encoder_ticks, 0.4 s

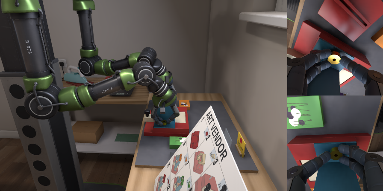R joints -17 -9 116 0 -65 -161, 456 -77 80, -1 22 -98, -100 -4 0, 13, tips 0 -16 143, 12 14 145, -12 14 145. L joints -21 -10 116 -22 -71 -127, 459 95 80, 10 -20 -97, 89 45 -1, 15, tips 0 17 143, 12 -15 145, -12 -15 146. Torso joints 730. Base. Camera 479 -817 506, -13 91 -39, 99 12 -5
1857,1948,3363,2049,1307,221,13,0,-16,143,12,14,145,-12,14,145,1811,1938,3372,1798,1236,601,15,0,17,143,12,-15,145,-12,-15,146,730,0,0,2048

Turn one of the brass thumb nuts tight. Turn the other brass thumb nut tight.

1761,1944,3367,1746,1206,675,0,0,-15,143,12,13,144,-12,13,145,1908,1951,3361,2113,1302,137,1,0,15,142,12,-13,144,-12,-13,145,730,0,0,2048
